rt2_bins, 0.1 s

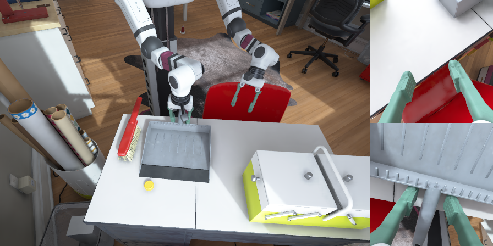R 485 -169 818, -6 3 -100, -56 -83 1, 42. L 558 83 847, 30 -49 -82, -82 -57 5, 56. Camera 928 -413 1382, -56 34 -76, 49 87 3

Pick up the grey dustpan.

0 128 128 128 128 128 128 147 128 128 128 128 128 128 113
